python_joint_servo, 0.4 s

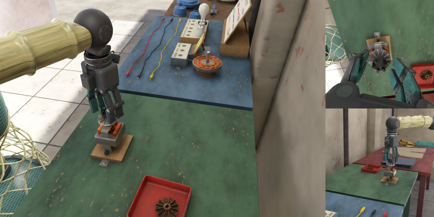R joints 116 24 80 100 114 88 2, 684 44 934, 0 0 -100, 95 -33 0, 59. Torso joints 408. Camera 1027 -427 1389, -27 73 -63, 94 35 0
arm.servo_j([2.031, 0.425, 1.400, 1.740, 1.990, 1.536, 0.030])
arm.gripper.move(0.059)
torso.move(0.408)

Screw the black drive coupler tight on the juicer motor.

arm.servo_j([1.951, 0.430, 1.500, 1.737, 1.928, 1.616, -0.792])
